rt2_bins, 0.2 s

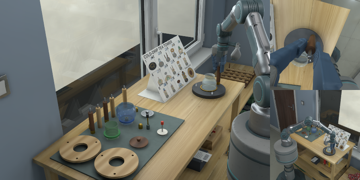R 442 -532 124, 0 0 -100, -100 4 0, 23. Base. Camera -190 1222 946, 52 -72 -46, -82 -57 -4

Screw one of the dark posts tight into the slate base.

0 130 132 128 128 128 44 255 128 128 128
